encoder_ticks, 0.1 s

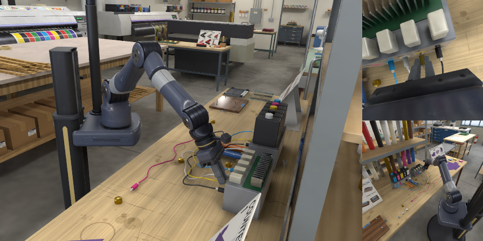R joints 58 59 53 20 44 -40, 470 -560 63, 42 -23 -88, -49 -87 -1, 13. Torso joints 524. Base. Camera 249 -1365 585, 9 93 -37, 100 -8 4
2709,2721,2646,2273,2552,1594,13,524,0,0,2048

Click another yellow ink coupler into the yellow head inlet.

2703,2742,2606,2266,2565,1611,0,523,0,0,2048
